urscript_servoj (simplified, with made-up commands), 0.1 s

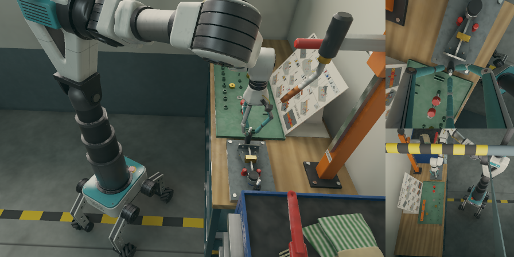R joints 48 116 -83 129 78 -55 -87, 227 -603 882, -1 -7 -100, -29 96 -7, 33, tips 0 -22 199, 20 12 199, -21 13 199. Torso joints 398. Base. Camera -467 -714 1583, 61 32 -72, 48 -88 2
servoj([0.8295, 2.0266, -1.4461, 2.2520, 1.3621, -0.9616, -1.5226])
rq_move(206)
set_thumb([0.000, -0.022, 0.199])
set_index([0.020, 0.012, 0.199])
set_middle([-0.021, 0.013, 0.199])
set_torso([0.398])
set_base([0.000, 0.000, 0.0000])

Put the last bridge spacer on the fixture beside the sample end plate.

servoj([0.8333, 2.0013, -1.3448, 2.3026, 1.3818, -1.0611, -1.4673])
rq_move(173)
set_thumb([0.000, -0.034, 0.199])
set_index([0.030, 0.017, 0.199])
set_middle([-0.030, 0.017, 0.199])
